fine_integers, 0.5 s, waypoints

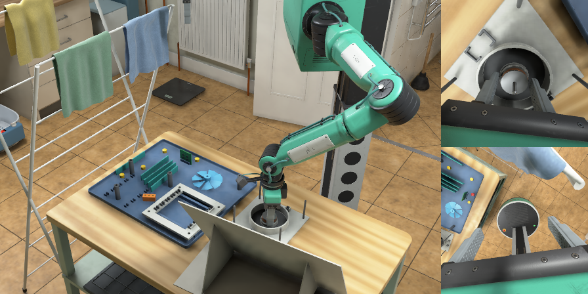R 499 -39 1297, 0 0 -100, 0 -100 0, 110. L 272 549 889, 0 0 -100, -7 -100 0, 53. Base. Camera 503 1781 2018, -5 -82 -58, -100 6 1
49944,-3892,129664,31397,-5,-33,11000,27195,54911,88946,31354,-1047,-16,5258,0,0,0

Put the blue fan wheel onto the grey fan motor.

49936,-3893,129665,31407,-5,-17,11000,27199,54999,91554,31423,-1062,-32,5202,-4,5,-4
